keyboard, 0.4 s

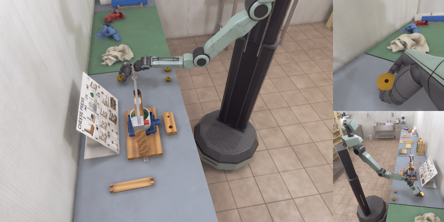R -346 1068 1250, -59 78 -22, -36 0 93, 29, tips 18 22 149, 19 87 150, 8 53 76, -13 51 68. Base. Camera 1969, -2 75 66, 100 3 0

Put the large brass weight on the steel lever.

> d1 r1 x15 thumb 1 0 -1 ring -1 1 -1
